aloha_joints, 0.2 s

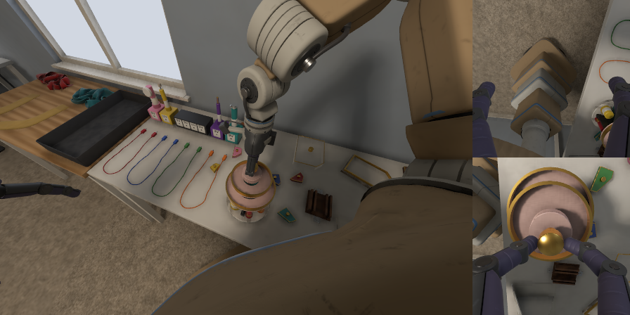R joints 132 26 -120 132 -59 21 -122, 291 -204 244, -1 -1 -100, 69 -72 0, 27, tips 0 -23 146, 0 21 146. L joints 140 33 -114 125 -70 36 -40, 309 229 321, 0 0 -100, 76 -65 0, 126, tips 0 75 146, 0 -74 147. Torso joints 530. Base. Head -29 52. Camera 85 -36 613, 54 -30 -79, -48 -88 0
[2.444, 0.569, -1.983, 2.180, -1.227, 0.625, -0.704, 1.00, 0.000, 0.075, 0.146, 0.000, -0.074, 0.147, 2.303, 0.447, -2.086, 2.301, -1.034, 0.375, -2.126, 0.21, 0.000, -0.023, 0.146, 0.000, 0.021, 0.146, 0.530, 0.000, 0.000, 0.000, -0.499, 0.901]

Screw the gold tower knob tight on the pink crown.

[2.444, 0.569, -1.983, 2.180, -1.227, 0.625, -0.703, 1.00, 0.000, 0.075, 0.146, 0.000, -0.074, 0.147, 2.303, 0.447, -2.086, 2.301, -1.033, 0.374, -2.126, 0.06, 0.000, 0.004, 0.134, 0.000, -0.014, 0.128, 0.530, 0.000, 0.000, 0.001, -0.498, 0.901]
